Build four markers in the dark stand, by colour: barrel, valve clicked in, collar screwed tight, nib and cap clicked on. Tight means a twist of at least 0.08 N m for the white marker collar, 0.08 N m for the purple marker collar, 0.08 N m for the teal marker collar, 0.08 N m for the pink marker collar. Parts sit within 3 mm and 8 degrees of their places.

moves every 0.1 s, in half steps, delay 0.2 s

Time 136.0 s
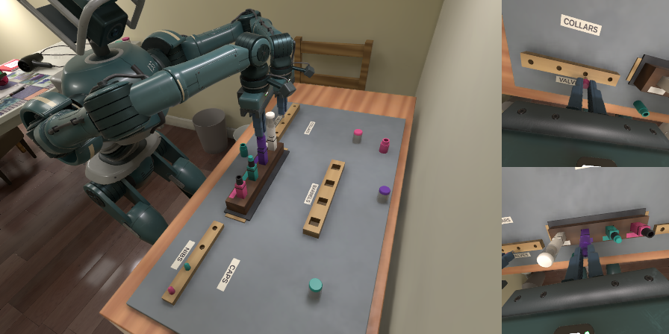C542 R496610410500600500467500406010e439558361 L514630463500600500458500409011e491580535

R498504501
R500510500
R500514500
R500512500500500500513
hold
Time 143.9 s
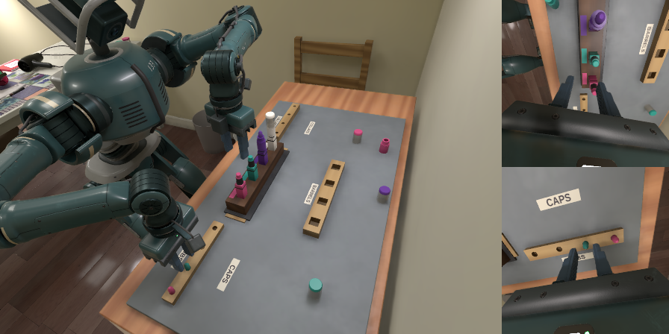C542 R453635334500600500458500409028e380576316 L481609392501600500582499443042e489558468

L500488542502462499500
L500488542500462500500
L499492540500462500500
L499498540500462500500
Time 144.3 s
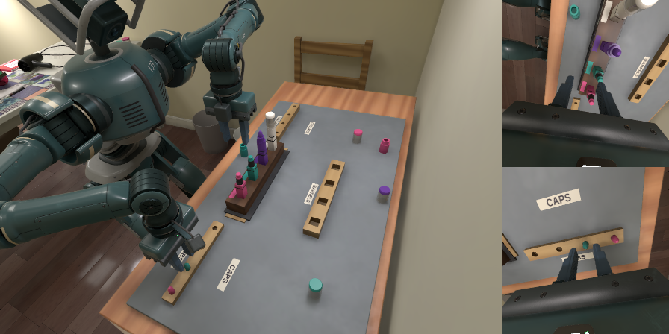C542 R453635334500600500458500409028e380576316 L481607401500600500595500468042e491555477

L499510540501462502500
L500522542501462502500
L498534543500462500500e505498540
L498540543502462499500
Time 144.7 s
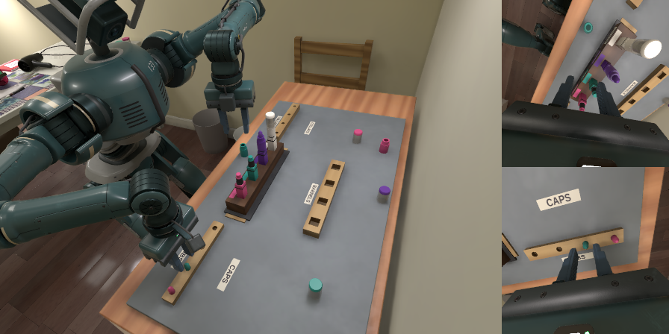C542 R453635334500600500458500409028e380576316 L481608410500600500600500496042e493554485

L498544543502462499500
L500550542500462500500
L499552540500462500500
L499552540500462500500
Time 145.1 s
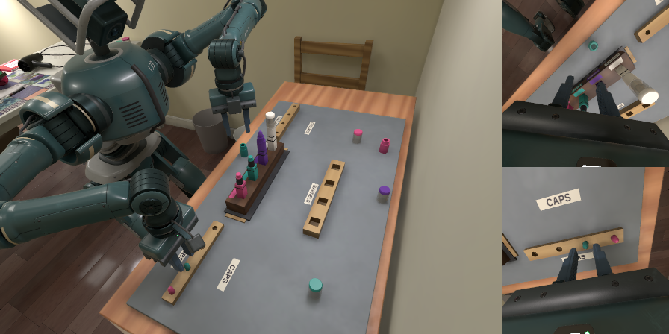C542 R453635334500600500458500409028e380576316 L480617419500600500597499524042e494555493

L499554540500464500500
L498552538500466500500e505512529
L499542527500476500500e502508519
L500530515500486500500e502508510
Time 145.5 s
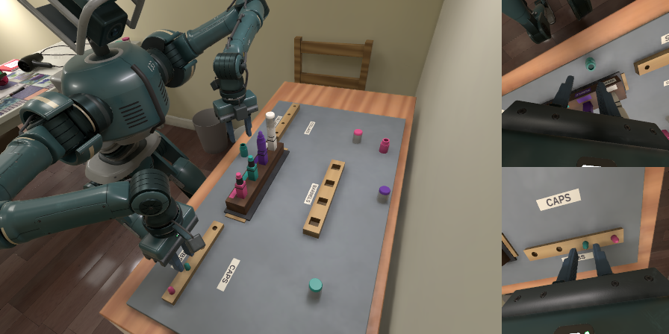C542 R453635334500600500458500409028e380576316 L480628428500600500587500549042e495558500

L501516506
L499506503500498500500
hold
L500500500
